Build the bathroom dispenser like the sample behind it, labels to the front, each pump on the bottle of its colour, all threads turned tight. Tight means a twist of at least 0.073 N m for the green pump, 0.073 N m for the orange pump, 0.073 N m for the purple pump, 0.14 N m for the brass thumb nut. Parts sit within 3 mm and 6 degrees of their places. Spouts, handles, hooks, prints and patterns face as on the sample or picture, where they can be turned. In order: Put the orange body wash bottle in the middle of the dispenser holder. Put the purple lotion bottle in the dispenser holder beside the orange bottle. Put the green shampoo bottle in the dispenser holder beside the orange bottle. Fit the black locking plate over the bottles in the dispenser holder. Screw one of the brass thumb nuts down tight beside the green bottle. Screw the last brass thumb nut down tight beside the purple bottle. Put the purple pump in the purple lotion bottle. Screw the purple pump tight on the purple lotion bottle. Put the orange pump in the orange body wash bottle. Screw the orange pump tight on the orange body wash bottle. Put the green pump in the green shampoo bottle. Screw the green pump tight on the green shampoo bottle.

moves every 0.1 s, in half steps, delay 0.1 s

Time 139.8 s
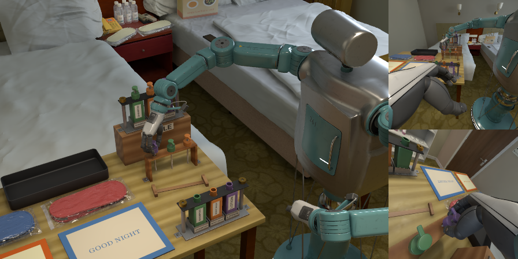C534 R462760621500600500442500419024t515527624i524566625m506567625e529696686 L581736499538577552580500441058t515490624i524417625m507417625e649705475

R502410500500528500500t501509498i499495499e507438509
R515418488500536500500i499496499m500495498
R529430476500538500500t501509498
R548448462500538500500
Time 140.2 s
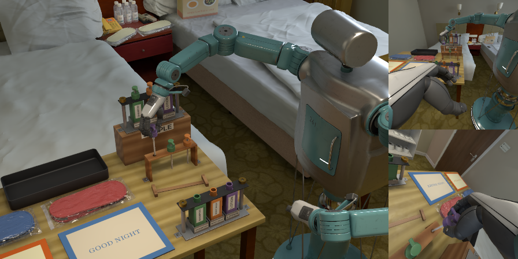C534 R463744620500600500429500430025t515527624i524566626m507567625e531687688 L581737499538577552580500441058t515490624i524417625m507417625e649705475

R560466450500540498500
R568478445500540498500
R570484445500540500500e502458466
R570486445500540500500e500458454
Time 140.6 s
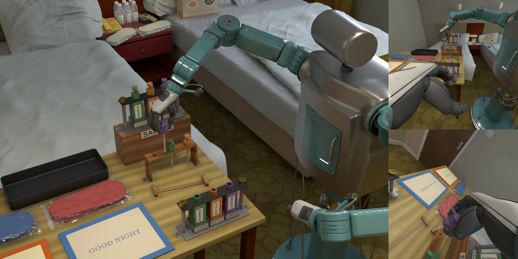C534 R475736610500600500412500452025t515527624i524566626m507567625e532677685 L581736499538577552580500441058t515490624i524417625m507417625e649705475

R570488443500540498500e499462442
R570488443500540498500e500464434
R570488443500540500500
R570486443500540500500
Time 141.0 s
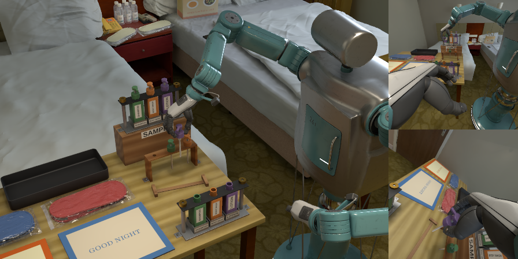C534 R491733597500600500402500481025t515527624i524566626m507567625e532667670 L580736499538577552580500440058t515490624i524417625m507417625e649705475

R570488443500540500500
R568488445500538500500
R570488445500538500500e519478409
R570488443500538498500e525482406
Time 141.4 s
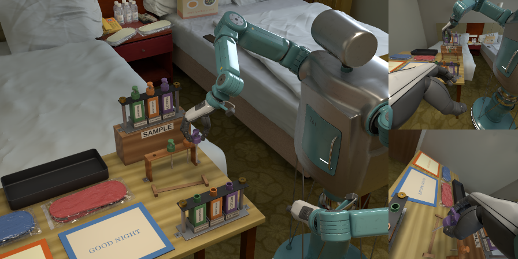C534 R503731587499600500400499506025t515527624i524566626m507567625e533664657 L581737499538577552580500440058t515490624i524417625m507417625e649705475

R570488443500540498500e531486406
R570492443500540500500
R568496445500538500500
R562508450500534500500
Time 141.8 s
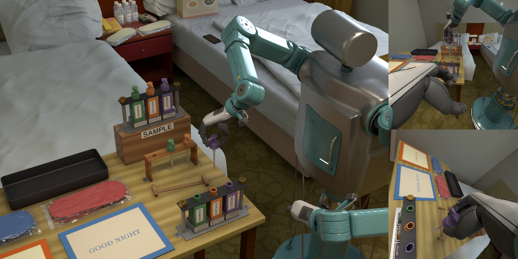C534 R520728574500600500407499537025t515527624i524566626m507567625e541661633 L580737499538577552580500440058t515490624i524417625m507417625e649705475

R551516457500530500500e516534436
R533522474500522500500e503542455
R515524488500514500500e495536476
R504516498
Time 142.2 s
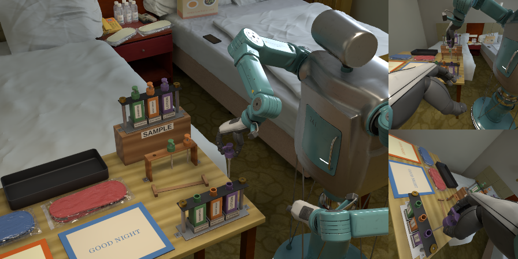C534 R529731567500600501415500553025t515527624i524566626m507567625e543667623 L581736499538577552580500440058t515490624i524417625m507417625e649705475

R500506500498502500500
hold
hold
hold
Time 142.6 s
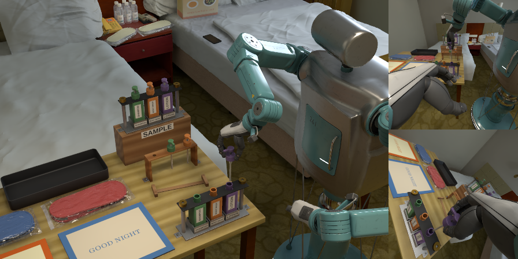C534 R529733566499600500417500556025t515527624i524566626m507567625e542669622 L581736499538577552580500441058t515490624i524417625m507417625e649705475

R500514500e492518499
R500532502e482538500
R500554502e475558497
R500568500500500502500e477576495
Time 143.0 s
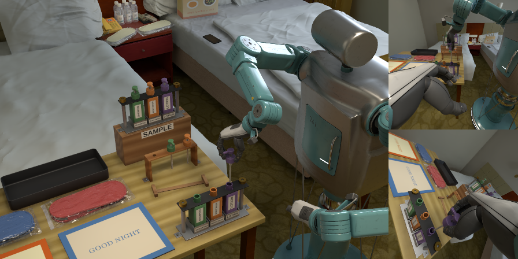C534 R529737566500600500417500556025t515527624i524566626m507567625e539676622 L581736499538577552580500441058t515490624i524417625m507417625e649705475

R500578498e479586494
R500572500e486576498
R500556502e490564501
R500540500e493552505
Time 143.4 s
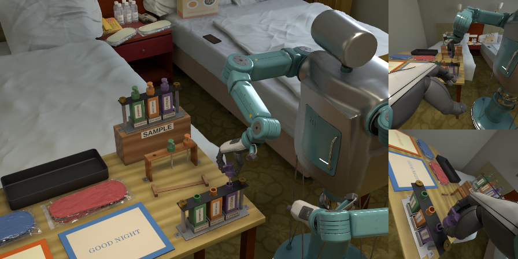C534 R529751566499600500417499556025t515527624i524566626m507567625e536688621 L580736499538577552580500441058t515490624i524417625m507417625e649705475

R500528500e496536502
R500524500
R500520500
R500520500e498522502 L500500500
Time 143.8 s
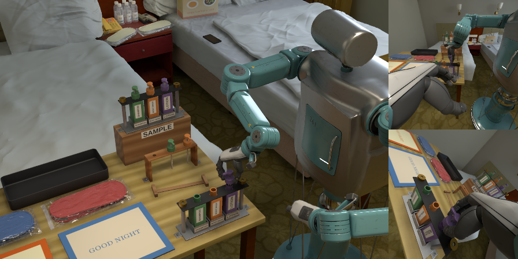C534 R529758566499600500417499556025t515527624i524566626m507567625e536697621 L581736499538577552580500441058t515490624i524417625m507417625e649705475

R500520500e498526502
R500518500e500526502
R500510498
hold
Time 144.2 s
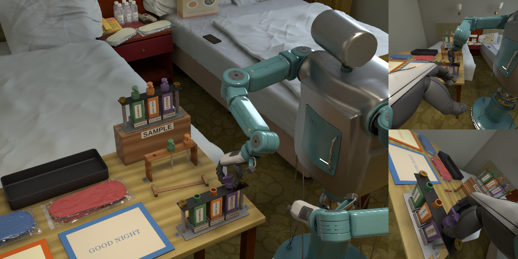C534 R529762566499600500417499556025t515527624i524566625m507567625e536702622 L580736499538577552580500441058t515490624i524417625m507417625e649705475

Rt500510498i499495499m500496499
R500502500m500495499
hold
hold
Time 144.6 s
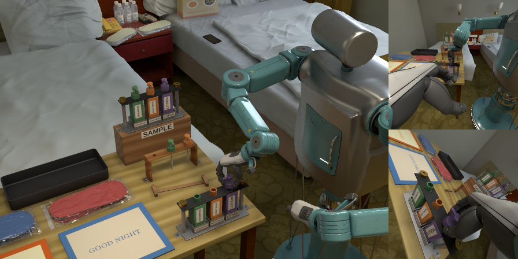C534 R529762566499600500417499556026t515526625i524567625m507568625e536702622 L581736499538577552580500441058t515490624i524417625m507417625e649705475

Rt501505499i500498499m500497499
R500500500t501500500i501500500m500500499
Rt500499500i500501500m500501500
R500498500t500498500i500502500m500502500
R500486500t500498500i499502500m500502500
R500472500t500497500i500503500m500503500
R498466504t500493500i500507500m500507500e497468504
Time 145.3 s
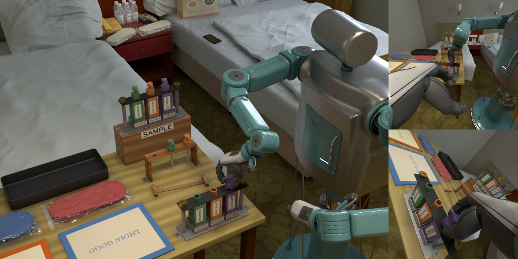C534 R529759566499600500417499556031t515524625i524569626m507570625e536700622 L580736499538577552580500441058t515490624i524417625m507417625e649705475

R493470505500498498500t500494500m500505500e495458509
R475482493500492498500e498460504
R460494483500484500500t500499500e502474498
R452500488500480500500e497478508
